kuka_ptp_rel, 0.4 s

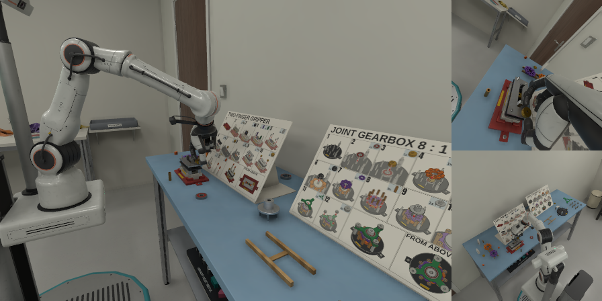R joints 27 18 99 13 90 -142, 557 -97 73, 2 3 -100, 27 96 3, 12, tips 14 41 154, 36 85 156, 9 63 99, -14 59 88, -31 58 79. Torso joints 417. Base. Camera 232 -1001 387, 43 86 -26, 89 -45 -1

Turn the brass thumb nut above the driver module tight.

GRIP(0.0)
SET_thumb({thumb_x 4.9, thumb_y 10.6, thumb_z -1.5})
SET_index({index_x -4.4, index_y -9.8, index_z -2.3})
